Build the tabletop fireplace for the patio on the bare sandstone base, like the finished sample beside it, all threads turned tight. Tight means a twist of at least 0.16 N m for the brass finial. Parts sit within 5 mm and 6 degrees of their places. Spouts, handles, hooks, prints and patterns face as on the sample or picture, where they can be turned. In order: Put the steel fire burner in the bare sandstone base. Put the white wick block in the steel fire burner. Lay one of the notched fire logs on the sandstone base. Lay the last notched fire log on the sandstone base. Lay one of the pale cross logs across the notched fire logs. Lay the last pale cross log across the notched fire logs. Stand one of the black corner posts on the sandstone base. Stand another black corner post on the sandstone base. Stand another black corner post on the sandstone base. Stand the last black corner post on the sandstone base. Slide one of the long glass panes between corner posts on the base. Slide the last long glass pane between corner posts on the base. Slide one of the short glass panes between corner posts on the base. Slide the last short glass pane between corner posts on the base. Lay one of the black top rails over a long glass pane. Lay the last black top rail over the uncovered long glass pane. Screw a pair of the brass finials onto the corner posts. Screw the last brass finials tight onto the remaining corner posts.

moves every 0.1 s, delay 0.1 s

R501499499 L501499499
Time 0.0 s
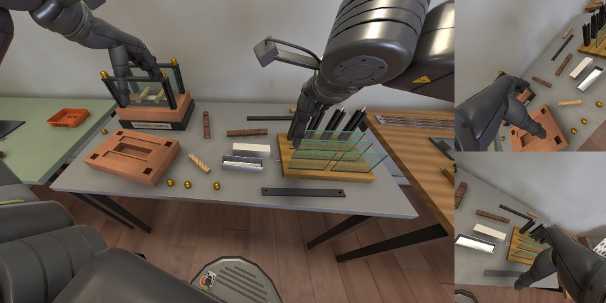C550 R543560322500600500538500593096t515488623i521606624m504606625r487607622l472604602e606523266 L451544341500600500462500407096t515512623i521394624m504394625r487393622l472396602e383541295 E522544

R501496499 L501496498
R500490498e498493499 L500490498e501496502
R500482497501500500500e498485497 L500482497501500500500e502491503
R500476497e497479495 L500476498e502485503
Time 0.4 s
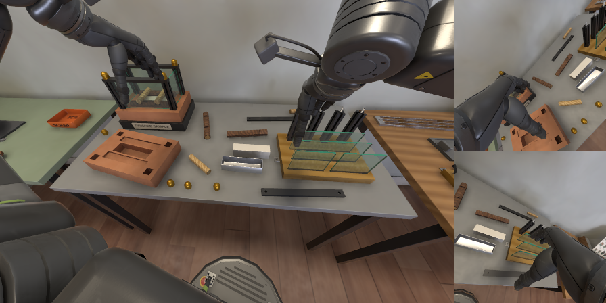C550 R543559322500600500538500593096t515488623i521606624m504606625r487607622l472604602e605523266 L452543342500600500462500407096t515512623i521394624m504394625r487393622l472396602e384542296 E522544

R500473498e497477495 L501473498e504483505
R501477499e497480497 L501476498e504483504
R501477500e497478497 L501477499e502482502
R501477500e497477496 L501477500e501480500
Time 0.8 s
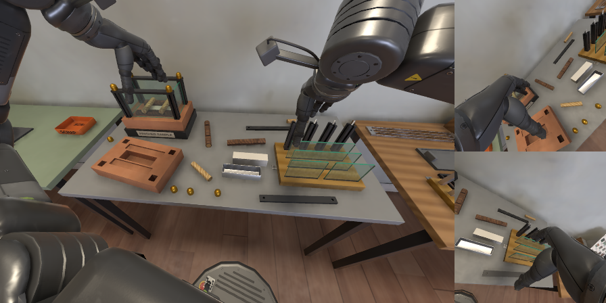C548 R545559326500600500538499593096t515488623i521606624m504606625r487607622l472604602e606525269 L453543345500600501462501407096t515512623i521394624m504394625r487393622l472396602e387545302 E522544

R501481499e498480497 L501480500e501482500
R501481499e498481498 L501480499e501483501
R501479499e498479498 L501478499e502482501
R501477499e498478498 L502477499e503482503
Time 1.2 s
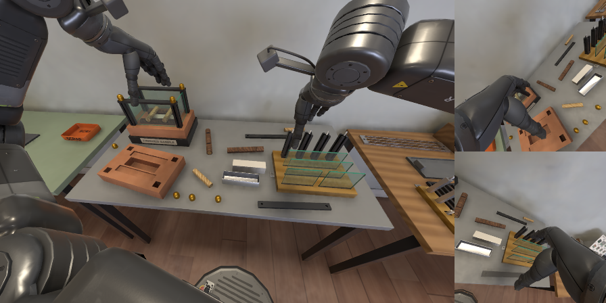C547 R546560329500600501538499593096t515488623i521606624m504606625r487607622l472604602e607526270 L454544348500600501462501407096t515512623i521394624m504394625r487393622l472396602e389547305 E522544

R501478499e498478498 L501478500e503483503
R501480500e498480499 L501480500e503485503
R501485500e499482500 L501483500e502487502
R501491499e500488500 L501490499499500500500e501492501
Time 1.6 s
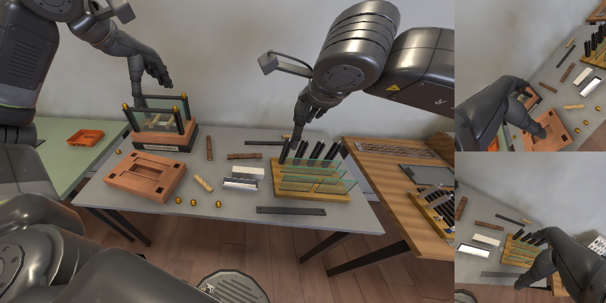C546 R547561331500600500538500593096t515488623i521606624m504606625r487607622l472604602e607526271 L455545351500600501462501407096t515512623i521394624m504394625r487393622l472396602e391549309 E522544

L501497499e501498502
R501500499499500500500
hold
hold
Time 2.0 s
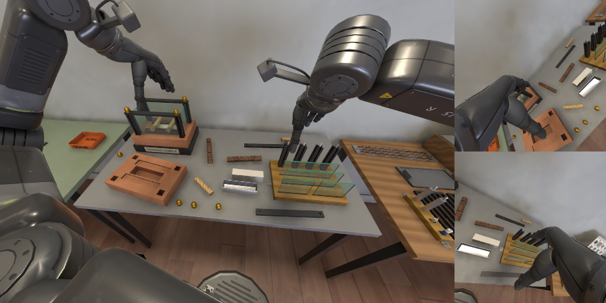C546 R547563331500600499538500593096t515488623i521606624m504606625r487607622l472604602e607526271 L455547351500600500462500407096t515512623i521394624m504394625r487393622l472396602e392551309 E522544

hold
B500500501
B502501506
B505503516
B509506527
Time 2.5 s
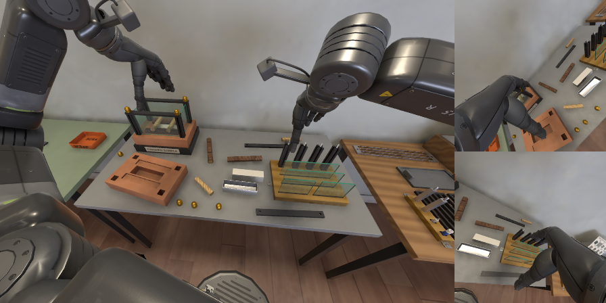C546 R547563331500600500538500593096t515488623i521606624m504606625r487607622l472604602e606526273 L455546351500600500462500407096t515512623i521394624m504394625r487393622l472396602e391551309 E522544

B513509537
B516511545
B518512554
B521514562
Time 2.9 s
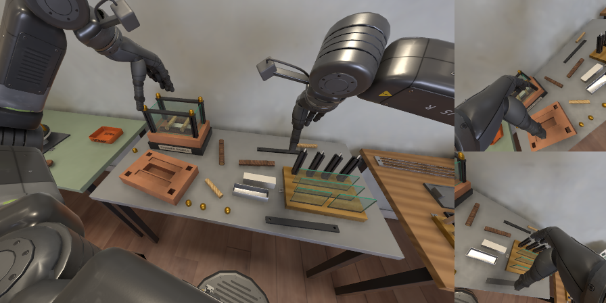C546 R547563331500600500538500593096t515488623i521606624m504606625r487607622l472604602e607526272 L455546351500600500462500407096t515512623i521394624m504394625r487393622l472396602e391551310 E522544

L501498498 B523516569
B524517573
B525518577
B526519578
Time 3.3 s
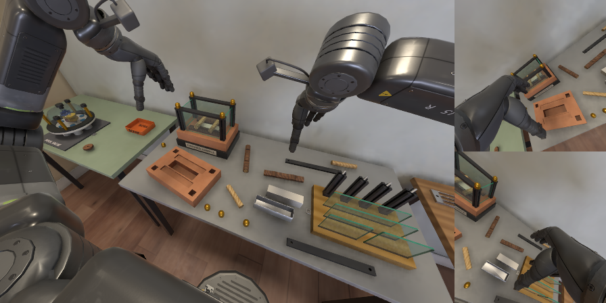C546 R547563331500600499538500593096t515488623i521606624m504606625r487607622l472604602e605526276 L455546351500600500462500407096t515512623i521394624m504394625r487393622l472396602e389551308 E522544

B526520580
B525519578
B525518576
B524517572
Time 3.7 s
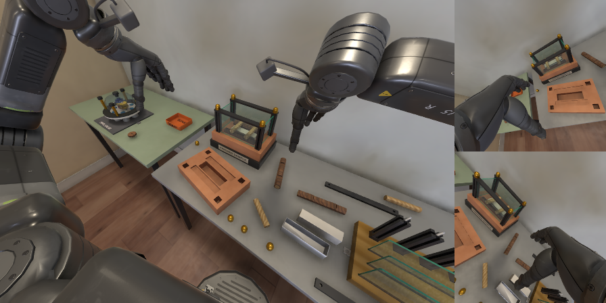C546 R547563331500600499538501593096t515488623i521606624m504606625r487607622l472604602e607526271 L455547351500600500462500407096t515512623i521394624m504394625r487393622l472396602e391550309 E522544

B522515567
B520514562
B518512554
B515510545
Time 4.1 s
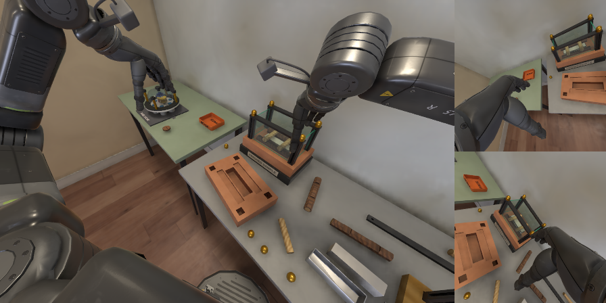C546 R547563331500600499538500593096t515488623i521606624m504606625r487607622l472604602e606526274 L455546351500600500462500407096t515512623i521394624m504394625r487393622l472396602e390550308 E522544

B512508536
B508506525
B505504515
hold
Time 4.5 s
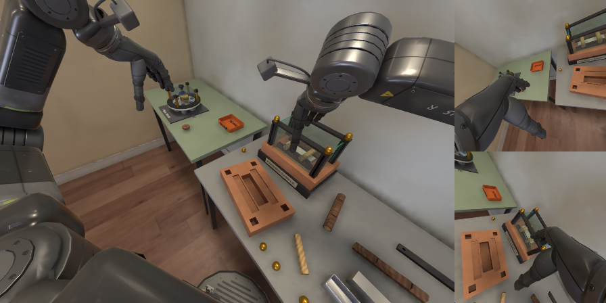C546 R547563331500600499538500593096t515488623i521606624m504606625r487607622l472604602e607526270 L455546350500600500462500407096t515512623i521394624m504394625r487393622l472396602e392550309 E522544

hold
hold
hold
hold
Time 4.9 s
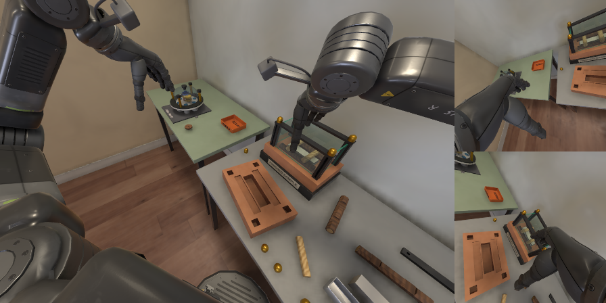C546 R547562331500600500538500593096t515488623i521606624m504606625r487607622l472604602e607526271 L455546351500600500462500407096t515512623i521394624m504394625r487393622l472396602e392550309 E522544

hold
hold
hold
hold
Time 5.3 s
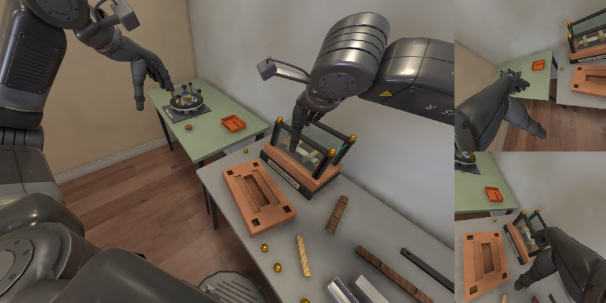C546 R547563331500600499538500593096t515488623i521606624m504606625r487607622l472604602e607526271 L455546351500600500462500407096t515512623i521394624m504394625r487393622l472396602e392550309 E522544

E496501
E477508
E449517
E425525
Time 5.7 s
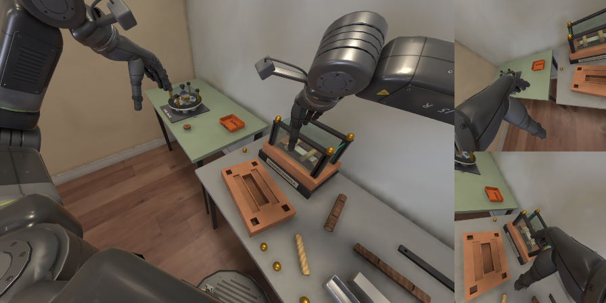C546 R544562332500600500535500593096t515488623i521606624m504606625r487607622l472604602e606526274 L452546350500600500465500406096t515512623i521394624m504394625r487393622l472396602e390550307 E521545

E420526
E438520
hold
hold
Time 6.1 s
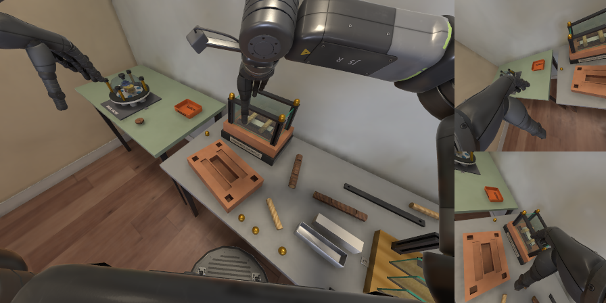C552 R509560342500600500503500600096t515488623i521606624m504606625r487607622l472604602e586524306 L416544328500600500497500400096t515512623i521394624m504394625r487393622l472396602e371548267 E502551

hold
hold
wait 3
R501500499
R500501497498500501500
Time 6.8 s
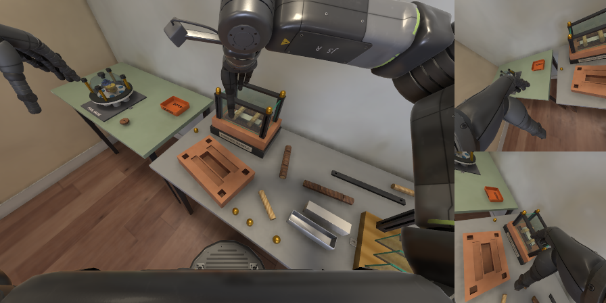C553 R505560342500600500500500600096t515488623i521606624m504606625r487607622l472604602e584524309 L413544326500600500500500400096t515512623i521394624m504394625r487393622l472396602e370548263 E500551

R499505495496501503500
R497508493493502505500
R496512490490503506500
R495514487488504507500e501507502
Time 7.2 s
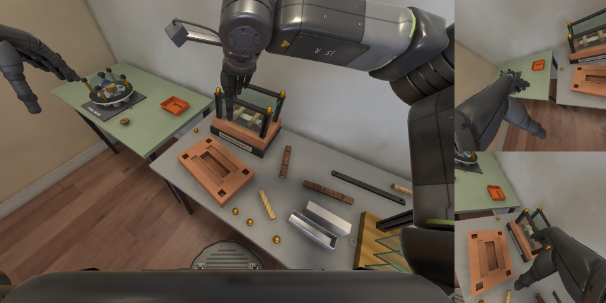C553 R504563340496600492502508600096t515488623i521606624m504606625r487607622l472604602e584527310 L413544326500600500500500400096t515512623i521394624m504394625r487393622l472396602e370548263 E500551

R493517483485506509500e502509502
R491518479482507511500e503514503
R490519476478508512500e503519504
R489516473475510513500e502520504
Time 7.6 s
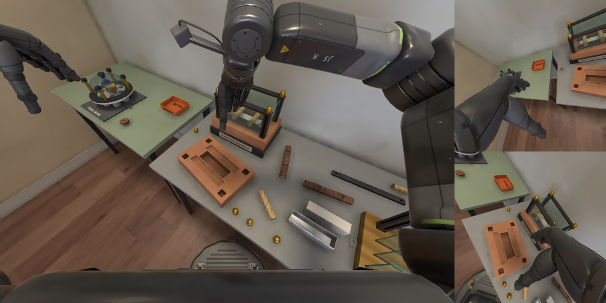C553 R499570332481594471507531595096t515488623i521606624m504606625r487607622l472604602e585532311 L413544326500600500500500400096t515512623i521394624m504394625r487393622l472396602e370548263 E500551

R487515470472512514500e504521503
R485511468470513514500 L501499499
R484506467467514514500
R483499466464515514500e506528501
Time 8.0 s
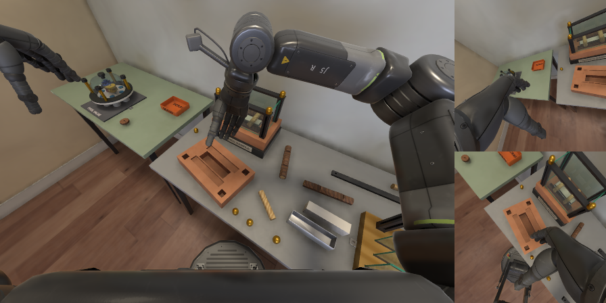C553 R492575318457569442513568572096t515488623i521606624m504606625r487607622l472604602e587543312 L413544326500600500500500400096t515512623i521394624m504394625r487393622l472396602e370548263 E500551

R482491467461516515500e507526499
R481482470458516516500e507529498
R481470475456517517500e507531497
R483460483455518518500e508531495
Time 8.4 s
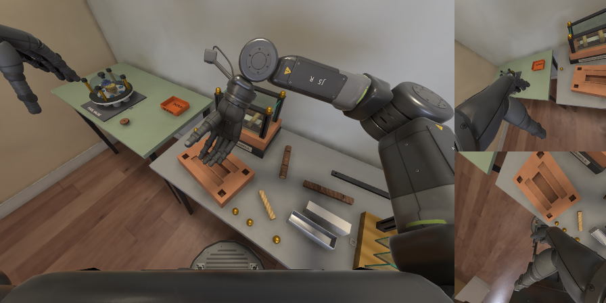C553 R483569305431519430505598521096t515488623i521606624m504606625r487607622l472604602e590554312 L413544326500600500500500400096t515512623i521394624m504394625r487393622l472396602e370548263 E500551

R485448493453519521500e512531492
R491440507452521523500e513528490
R498436521452522523500e513527489
R507438534453522522500e513525488
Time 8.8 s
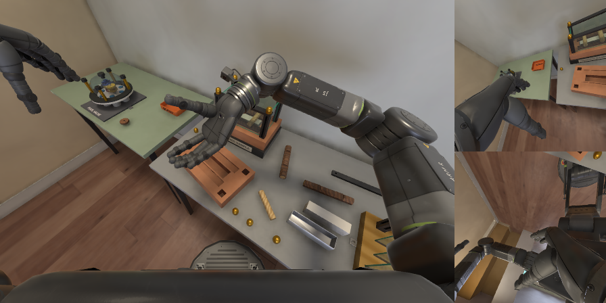C553 R477544306419456462473587458096t515488623i521606624m504606625r487607622l472604602e595565308 L413544326500600500500500400096t515512623i521394624m504394625r487393622l472396602e370548263 E500551

R516445543455522521500e513523487
R524455551455522519500e514521486
R530468555455521517500e513520486
R534482556455519514500e512519486
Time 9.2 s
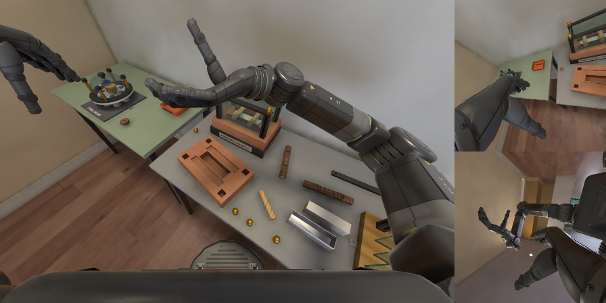C553 R484523327433430525437535431096t515488623i521606624m504606625r487607622l472604602e600574303 L413544326500600500500500400096t515512623i521394624m504394625r487393622l472396602e370548263 E500551

R537496555454518512500e512518485
R538510551454517510500
R539524545454516508500
R537535536455514506500e512515483
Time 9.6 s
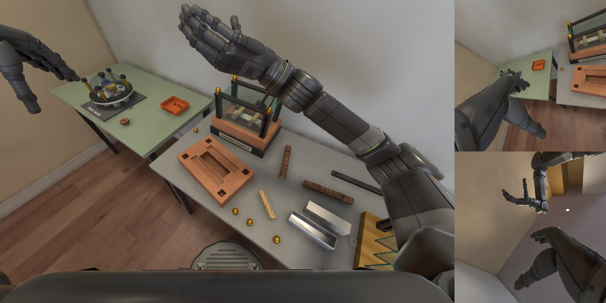C553 R499524352456457579419480444096t515488623i521606624m504606625r487607622l472604602e606580296 L413544326500600500500500400096t515512623i521394624m504394625r487393622l472396602e370548263 E500551

R535544527455512504500e512514483
R532551516456509501500e511513483
R529554504458507500500e511511483
R527555494459506499500e510509484
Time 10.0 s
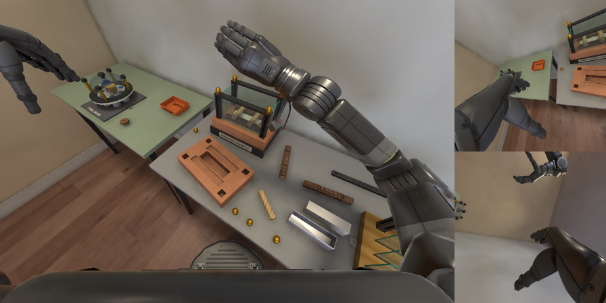C553 R512543363470507595415453476096t515488623i521606624m504606625r487607622l472604602e609584291 L413544326500600500500500400096t515512623i521394624m504394625r487393622l472396602e370548263 E500551

R524554485461505497500e510508485
R522552477463503496500e509507485
R521549470465502495500e509505485
R520544465467501494500e508504486
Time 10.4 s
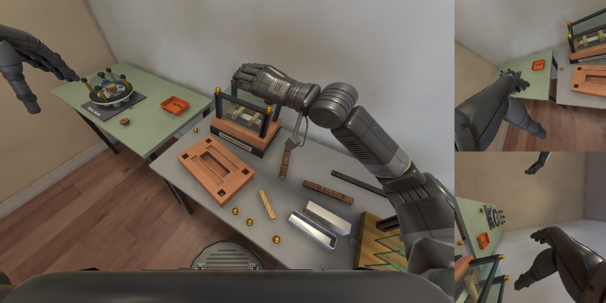C553 R522567357477558578413452510096t515488623i521606624m504606625r487607622l472604602e614588284 L413544326500600500500500400096t515512623i521394624m504394625r487393622l472396602e370548263 E500551

R519539462469500493500e507503488
R518534460472499492500e507502489
R518528461475499492500e506502490
R517523462477498492500e505502491
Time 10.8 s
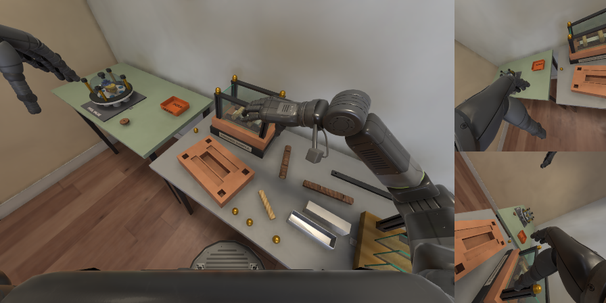C553 R531587338485590542409471529096t515488623i521606624m504606625r487607622l472604602e618590277 L413544326500600500500500400096t515512623i521394624m504394625r487393622l472396602e369548263 E500551

R516519464480498493500e505501492
R515515466482498493500e505501493
R514512470485498494500e504501493
R512508475487498495500e503500495
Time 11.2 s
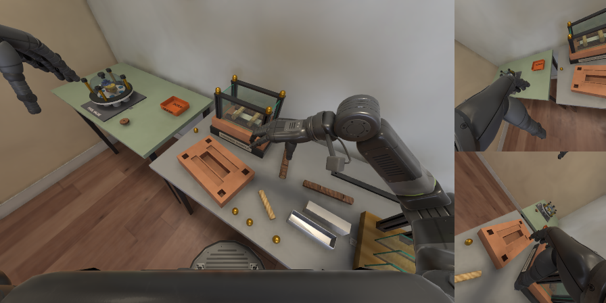C553 R537595324493598518406487532096t515488623i521606624m504606625r487607622l472604602e619590274 L413544326500600500500500400096t515512623i521394624m504394625r487393622l472396602e369548263 E500551

R510507480490498496500e502500496
R508504484492498496500e501500498
R506503489495498497500e500500499
R503501494497499499500
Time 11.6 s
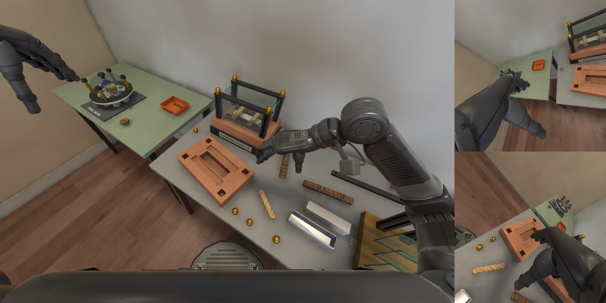C553 R541598314499600503405498530096t515488623i521606624m504606625r487607622l472604602e620590272 L413544326500600500500500400096t515512623i521394624m504394625r487393622l472396602e369548263 E500551

hold
R501499500
hold
hold
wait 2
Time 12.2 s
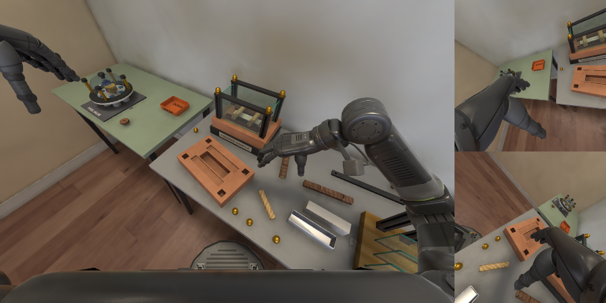C553 R542598313500600500404500530096t515488623i521606624m504606625r487607622l472604602e621590272 L413544326500600500500500400096t515512623i521394624m504394625r487393622l472396602e369548263 E500551

hold
R501499500
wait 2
R502501498500499500500
R509510493500492500500t500506501i500494501m500494500r500494500l500496502
R516520488500484500500t500511501i500489501m500488500r500488500l500491504
R523529483500477500500t500511501i500488501m500488500r500488500
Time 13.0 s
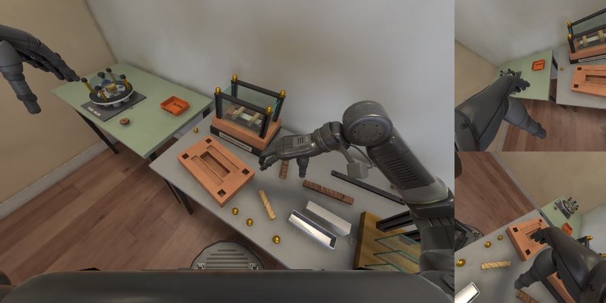C553 R545602310500600500402500519092t515493624i521599625m504601625r488601622l472600604e623590267 L413544326500600500500500400096t515512623i521394624m504394625r487393622l472396602e370548263 E500551

R527534479500473500500t500506500i500495500m500495500r500495500
R529536478500472500500t500505500i500496500m500495500r500495500l501496502
R529536478500472500500t500510501i500496500m500497500r500497500
R529536477500471500500t500502500i500499500m500498500r500498500
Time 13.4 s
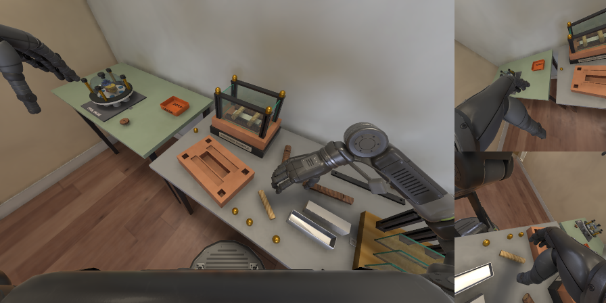C553 R555615303500600500401500485077t515501624i521592626m504593625r488593622l472595607e627589257 L413544326500600500500500400096t515512623i521394624m504394625r487393622l472396602e369548264 E500551

R530535477500471499500t500507500i500497500m500498500r500499500
R530535477500471499500t500497500i500501500m500499500
R530535476500471500500
R528533477500472500500t500496500i500501500
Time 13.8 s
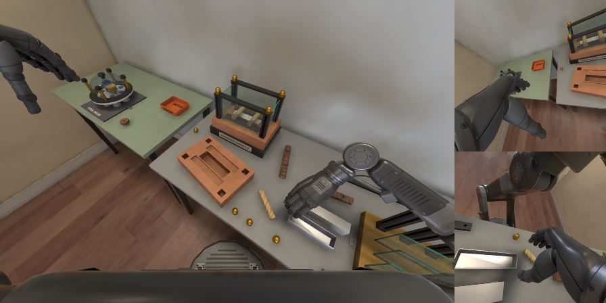C553 R567630293500600500416500446071t515505625i521591626m504591625r488592622l473593608e631587249 L413544326500600500500500400096t515512623i521394624m504394625r487393622l472396602e369548264 E500551

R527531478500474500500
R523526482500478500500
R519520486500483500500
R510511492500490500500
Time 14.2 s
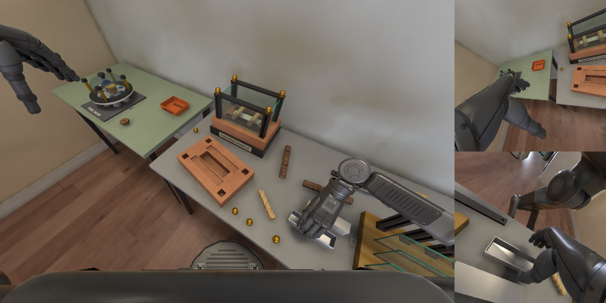C553 R578643284499600500441500419074t515502625i521591626m504591625r488592622l473593608e632584245 L413544326500600500500500400096t515512623i521394624m504394625r487393622l472396602e369548264 E500551

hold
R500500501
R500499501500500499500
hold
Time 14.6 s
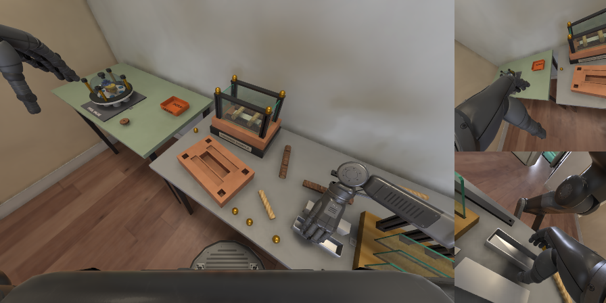C553 R579644283500600500443500418074t515502625i521591626m504591625r488592622l473593608e632584244 L413544326500600500500500400096t515512623i521394624m504394625r487393622l472396602e369548264 E500551

hold
R508494490
R515490480500501500500
R516495474
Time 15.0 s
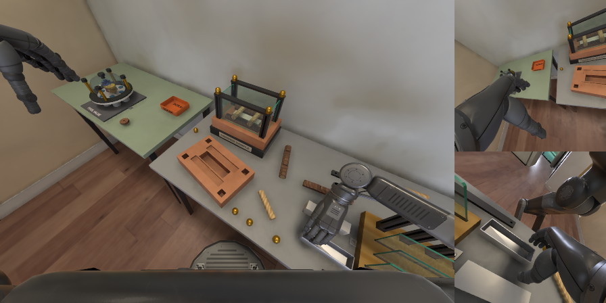C553 R582642279500600500443500418074t515502625i521591626m504591625r488592622l473593608e636577241 L413544326500600500500500400096t515512623i521394624m504394625r487393622l472396602e369548263 E500551

R511505476
R506506485
hold
R500500500
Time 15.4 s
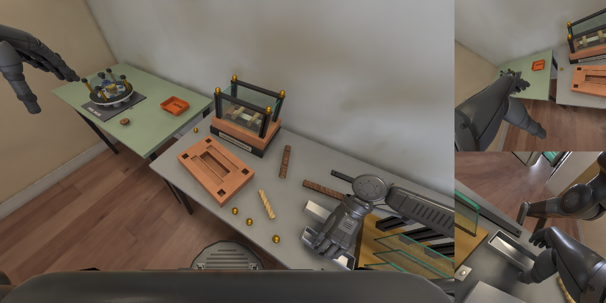C553 R585644273500600500443500418074t515502625i521591626m504591625r488592622l473593608e638568239 L413544326500600500500500400096t515512623i521394624m504394625r487393622l472396602e369548264 E500551

hold
hold
hold
R504499493
R508499486
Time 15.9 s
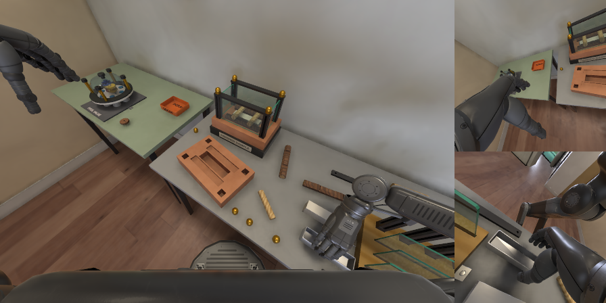C553 R585644272500600500443500418074t515502625i521591626m504591625r488592622l473593608e639566239 L413544326500600500500500400096t515512623i521394624m504394625r487393622l472396602e369548264 E500551

R507499488
hold
hold
hold
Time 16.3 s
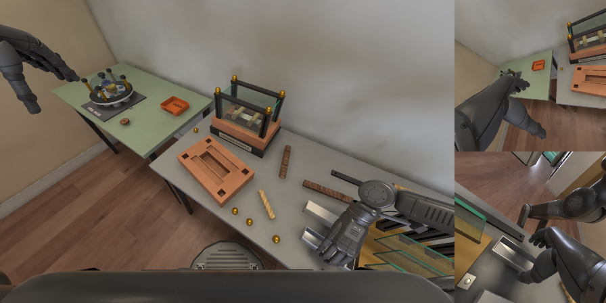C553 R587644268500600500443500418074t515502625i521591626m504591625r488592622l473593608e640559239 L413544326500600500500500400096t515512623i521394624m504394625r487393622l472396602e369548264 E500551

hold
R499505500500499500500t500501500i500498500m500497500r500497500l500493501
R499511500t500503500i500496500m500495500r500495500l500491501
R500514500500499500500i500496500m500495500r500495500l500492501
R500514501t500504500i500496500m500495500r500495500l500494500
